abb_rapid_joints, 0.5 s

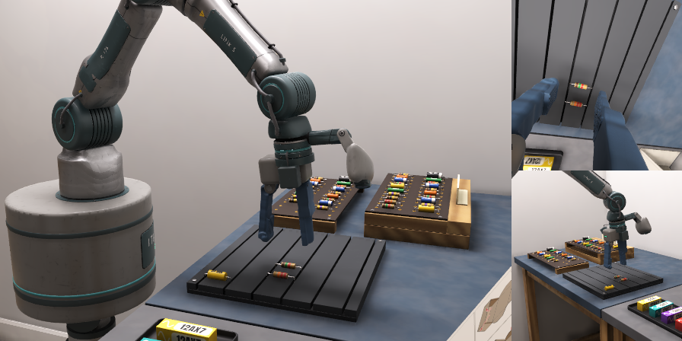R joints 41 36 94 4 43 70, 503 -393 64, 12 -4 -99, 91 -39 13, 60. Torso joints 161. Camera 392 -1283 394, 3 97 -23, 100 -3 -1
MoveAbsJ [40.8,35.7,94.4,4.1,42.7,69.5], vmax, fine, tool0;
g_MoveTo 60.3;
Set_torso [161.0];

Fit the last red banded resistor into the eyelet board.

MoveAbsJ [44.6,39.8,91.6,4.3,41.3,65.4], vmax, fine, tool0;
